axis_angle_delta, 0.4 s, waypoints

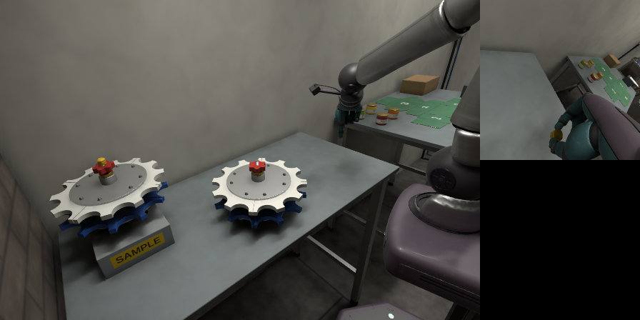R 372 -211 1010, 0 -1 -100, 29 -96 1, 5, tips 15 32 124, 16 60 125, 6 45 63, -10 43 56, -22 41 51. Base. Camera 128 619 1374, 57 -67 -48, -79 -61 -8

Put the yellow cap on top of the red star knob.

position: 6.4 16.1 2.7; rotation: 0.04 0.02 1.00 16.6; gripper: 0.0; thumb: 0.1 1.3 -0.4; index: 0.2 -1.3 -0.4; middle: 0.0 0.0 0.0; ring: 0.0 0.0 0.0; little: 0.1 0.0 0.1
